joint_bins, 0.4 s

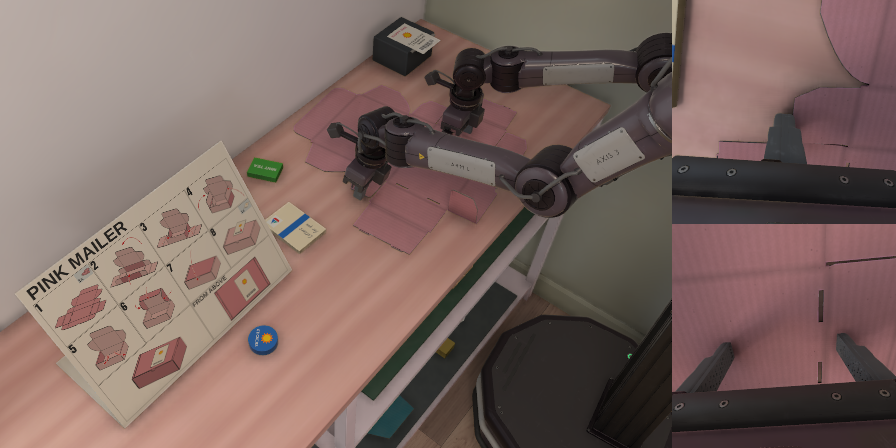R joints 16 -5 -19 64 -1 -81 21, 504 -70 15, 0 0 -100, 0 -100 0, 110. L joints 27 3 -10 52 -14 -67 22, 603 191 20, 17 0 -98, 0 -100 0, 0. Torso joints 931. Base. Camera 108 1020 1076, 36 -53 -77, -83 -56 0

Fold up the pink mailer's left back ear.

128 128 128 128 128 128 128 255 123 126 131 150 125 110 131 0 128 128 128 128
